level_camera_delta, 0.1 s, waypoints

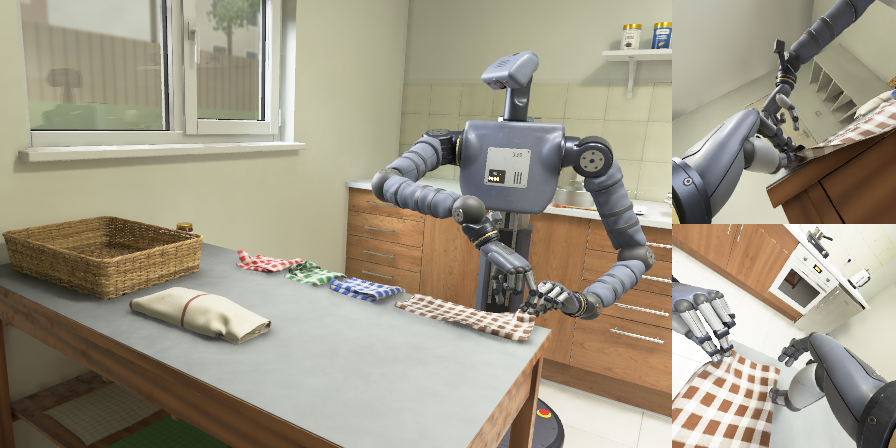R 409 384 1073, 6 100 -6, 71 -8 -70, 42, tips 15 19 124, 24 76 125, 6 75 126, -10 40 67, -22 39 59. L 480 432 1145, -77 37 -51, 32 93 20, 0, tips 14 -36 125, 25 -49 125, 7 -50 127, -10 -40 66, -21 -39 59. Base. Camera 463, 1 21 98, 100 -4 0

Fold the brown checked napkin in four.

R500501500500500500499t500500500i500500500m500500500r500500500l501500501 L500500500501500500501t506456477i492519491m497522486r500500497l501500497 B500500500
